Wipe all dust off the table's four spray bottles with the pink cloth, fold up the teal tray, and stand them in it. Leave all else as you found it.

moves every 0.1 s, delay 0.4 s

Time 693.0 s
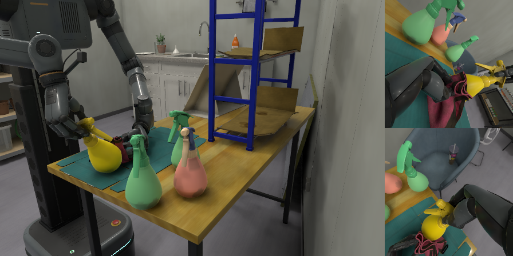C519 R424561421537584540490546412010t515527625i524554626m506554625r487551621e322492404 L437588451439510422422477558002t514472623i523454623m506453624r488457619e422539580

L496499497500499501500t507465485i499518490m500510494
L483501506499491505500t507465486
R499503503 L477503508497488507500t507464485i498519490
L484503505498491505500
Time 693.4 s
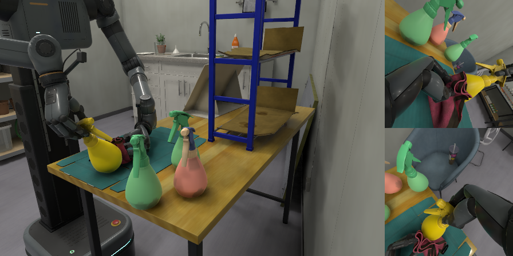C519 R424561421537584540490546412010t515527625i524554626m506554625r487551621e322492404 L441587449432515428427480565002t514472623i523454623m506453624r488457619e428538575

L501500500500501500500
L513497494502509496500
L517496489502511494500
L511497490501508495500
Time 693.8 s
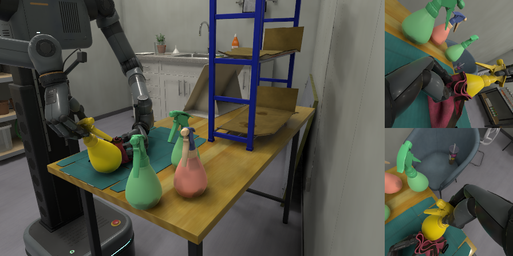C519 R424560421537584540490546412010t515527625i524554626m506555625r487552621e321492404 L437588451439510422422477558002t514472623i523453624m506453624r488457619e421540579

L496501498500499501500
L488503505499493504500
L489502504499495503500
hold
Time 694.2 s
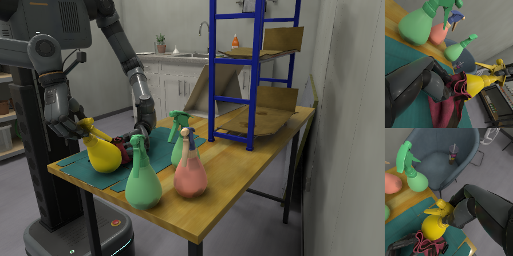C519 R424561421537584540489546412010t515527625i524554626m506554625r487551621e321492404 L441587449431516429428481566002t514472623i523454624m506453624r488457619e429538574

hold
hold
R501503502 L498500499
R501501503500500501500 L501499503
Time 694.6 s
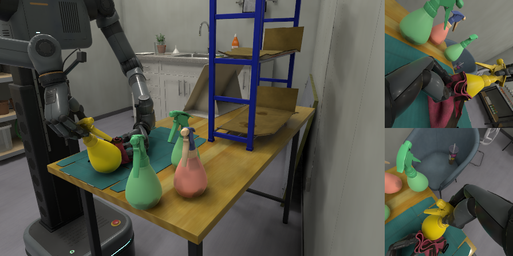C519 R424560421537584540490546412010t515527625i524554626m506554625r487551621e321492404 L439587450434513426425479563002t514472623i523454624m506453624r488457619e425539577

R502497504500500502500 L506498507
R505490505498500503500 L512497513
R508480507496499503500 L516496519t506470489i499516492m500508495r500499500
R509465509494495502500 L516495520t505477493i499511495m500506497r500498501
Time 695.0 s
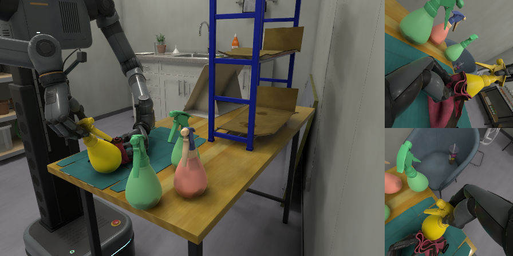C519 R424560421537584540490546412010t515527625i524554626m506554625r487551621e322492404 L439587450434513426425479563002t514472623i523454624m506453624r488457619e425539577

R509454510492490502500e514484494 L515495518t504482495i499509496m500505497
R508449509492487500500e512478494 L510497512i499509496
R507448508493486499500e508477495 L506499507
R506449507493486499500e507478496 Lr500499500
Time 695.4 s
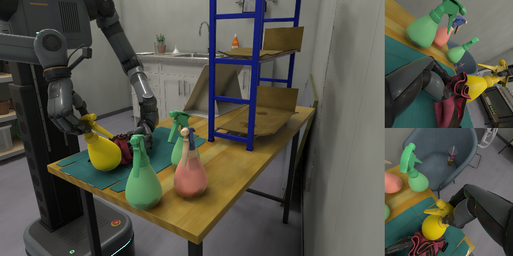C519 R426557422533587537488543410010t515527625i524554626m506554625r487551621e325492404 L443586455434513426425479563003t514472623i523454624m506453624r488457619e425538581

R506450508493486499500e506478496
R507450508493486499500
R507451508493486499500
R505459506494488499500
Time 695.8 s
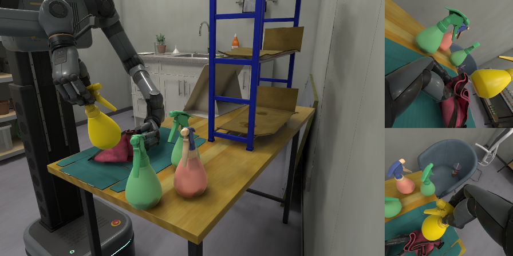C519 R429536426527591531504531405010t515527625i524554626m506554625r487551621e330484401 L448585461434513426425479563004t514473623i523453624m506452624r488455620e426536584

R503471504496492499500
R502485502498496500500
hold
R500499500
